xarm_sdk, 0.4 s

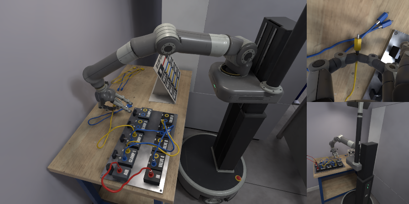R 734 72 58, -16 -13 -98, -98 -5 17, 0, tips 0 -14 159, 30 106 171, 0 7 161, -30 104 173. Base. Camera 430 793 747, 6 -76 -65, -100 -6 -2
arm.set_servo_cartesian([733.5, 72.0, 57.6, 170.2, -6.8, -85.6])
arm.set_gripper_position(0)
arm.move_thumb(0.0, -13.6, 158.8)
arm.move_index(30.3, 105.9, 171.3)
arm.move_middle(0.0, 7.4, 161.1)
arm.move_ring(-30.3, 103.7, 172.8)
base.move(0.0, 0.0, 0.0)

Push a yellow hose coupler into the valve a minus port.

arm.set_servo_cartesian([733.6, 72.1, 59.5, 170.0, -6.8, -85.6])
arm.set_gripper_position(2)
arm.move_thumb(0.0, -3.7, 152.7)
arm.move_index(30.3, 101.9, 173.3)
arm.move_middle(0.0, -5.9, 152.2)
arm.move_ring(-30.3, 97.4, 175.1)
base.move(0.1, 0.0, 0.0)
